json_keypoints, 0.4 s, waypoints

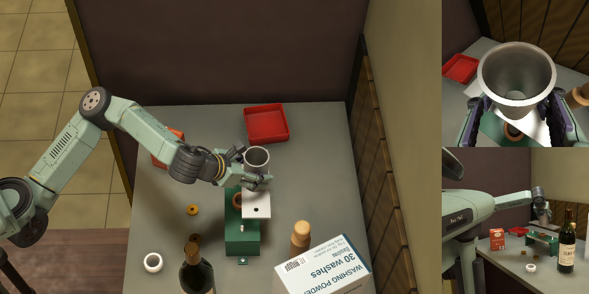R 793 -265 211, 75 -6 -66, -8 -100 0, 62. Base. Camera 301 -946 1442, 30 52 -80, 84 -55 -4
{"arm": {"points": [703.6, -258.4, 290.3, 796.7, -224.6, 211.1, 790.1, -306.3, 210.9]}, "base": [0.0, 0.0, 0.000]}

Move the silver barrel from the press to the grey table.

{"arm": {"points": [834.6, -300.0, 250.9, 927.7, -269.8, 172.4, 922.6, -342.4, 172.3]}, "base": [0.1, 0.2, 0.000]}
